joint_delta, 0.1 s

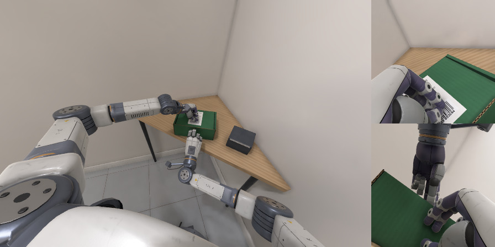R joints 39 -2 -92 71 -71 -77 110, 555 160 50, 93 16 -34, 34 6 94, 18, tips 15 31 124, 25 65 126, 6 63 125, -10 41 66, -21 39 59. L joints 66 54 -78 99 58 -36 49, 625 174 106, 10 -38 -92, -97 18 -18, 0, tips 17 -43 122, 25 -52 126, 5 -41 119, -10 -41 61, -22 -40 55. Torso joints 678. Base. Head 22 45. Camera 124 30 592, 66 26 -71, 37 -93 0

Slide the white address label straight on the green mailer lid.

R503496503489502506505499t499500500i500498500m500501500r500500500l500500500 L516465495419562513428500t499500500i500502499m500491506r500500500l500500500 B500500500
